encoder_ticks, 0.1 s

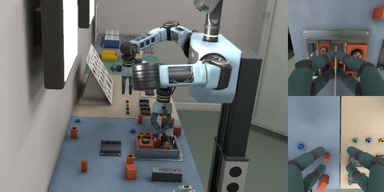R joints 110 80 -122 124 -94 78 -47, 379 -322 1051, 0 0 -100, 0 -100 0, 37, tips 19 -27 131, 19 27 131, -19 27 131, -19 -27 131. L joints 94 22 -115 136 -106 72 117, 236 43 1011, 1 0 -100, 100 0 1, 0, tips 18 6 130, 19 -7 131, -19 -7 131, -19 6 131. Torso joints 842. Base. Camera 436 1490 1722, -8 -93 -36, -100 6 6
3294,2962,661,3456,975,2934,1516,37,19,-27,131,19,27,131,-19,27,131,-19,-27,131,3113,2293,744,3600,845,2868,3376,0,18,6,130,19,-7,131,-19,-7,131,-19,6,131,842,0,0,2048

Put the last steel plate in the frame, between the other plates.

3294,2960,662,3455,974,2933,1517,37,19,-27,131,19,27,131,-19,26,131,-19,-27,130,3098,2280,736,3617,826,2870,3409,0,18,-12,119,19,22,111,-19,23,111,-19,-24,110,842,0,0,2048
